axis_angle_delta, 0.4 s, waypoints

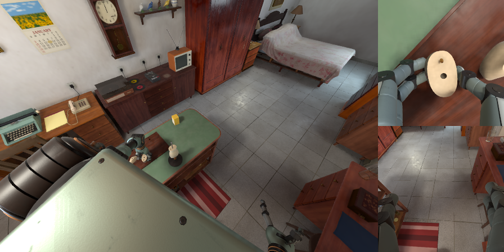R 328 -298 279, 85 -18 -50, -23 -97 -3, 126, tips 0 -75 146, 12 74 147, -12 74 147. L 296 524 27, -12 0 -99, -41 91 5, 36, tips 0 26 145, 12 -28 147, -12 -26 147. Base. Head 30 52. Camera 116 14 941, 53 32 -78, 50 -87 -1

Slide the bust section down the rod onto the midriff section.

right position: 0.0 0.0 0.0
left position: 2.8 -3.9 9.4; rotation: 0.00 -0.02 1.00 26.1; gripper: 2.1; thumb: 0.0 -2.8 -1.1; index: 0.0 2.2 -0.7; middle: 0.0 2.3 -0.8
base: 0.0 0.0 0.0
